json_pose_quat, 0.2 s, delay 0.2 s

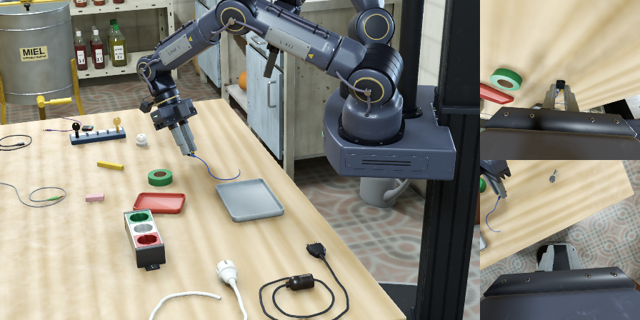R 333 -82 181, 27 3 -96, 6 -100 -2, 24. L 515 132 39, -41 28 -87, -55 -83 -1, 16. Base. Camera 132 1807 787, 14 -90 -42, -99 -14 -2
{"right": {"position": [0.333, -0.082, 0.181], "rotation": [0.012, -0.990, -0.028, -0.139], "gripper": 0.024}, "left": {"position": [0.515, 0.132, 0.039], "rotation": [0.078, -0.925, 0.278, 0.247], "gripper": 0.016}, "base": [0.000, 0.000, 0.000]}

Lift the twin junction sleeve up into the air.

{"right": {"position": [0.346, 0.016, 0.173], "rotation": [0.018, -0.980, -0.040, -0.192]}, "left": {"position": [0.485, 0.145, 0.074], "rotation": [0.046, -0.953, 0.158, 0.253], "gripper": 0.000}, "base": [0.000, 0.000, -0.001]}
